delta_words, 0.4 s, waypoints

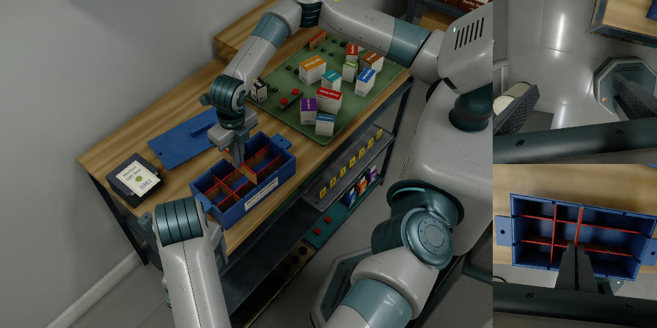R -95 953 741, 0 100 0, 74 0 68, 2. L -140 816 323, 0 100 0, 39 0 92, 128. Base. Camera 1087, -6 79 61, 100 8 0

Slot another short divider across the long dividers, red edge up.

R down 36 tipaway 0 close 2 L right 0 B500500500
